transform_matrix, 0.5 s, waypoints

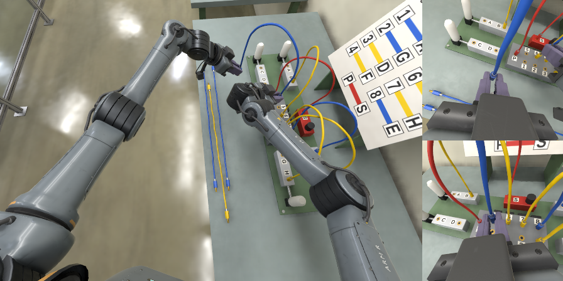R 678 -104 157, 57 -63 -52, -74 -68 2, 14. L 745 72 175, 38 -60 -71, -84 -54 0, 14. Base. Camera 214 16 754, 35 11 -93, 29 -96 0
right matrix: 0.366 -0.737 0.568 0.678 -0.376 -0.675 -0.634 -0.104 0.851 0.019 -0.525 0.157; gripper: 0.014
left matrix: 0.380 -0.843 0.380 0.745 -0.596 -0.538 -0.596 0.072 0.707 0.000 -0.707 0.175; gripper: 0.014
base: 0.000 0.000 0.000

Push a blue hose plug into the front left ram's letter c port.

right matrix: 0.366 -0.736 0.569 0.703 -0.377 -0.677 -0.632 -0.130 0.851 0.017 -0.525 0.113; gripper: 0.000
left matrix: 0.379 -0.844 0.380 0.748 -0.597 -0.537 -0.596 0.063 0.707 -0.002 -0.707 0.156; gripper: 0.000
base: 0.000 -0.001 0.000
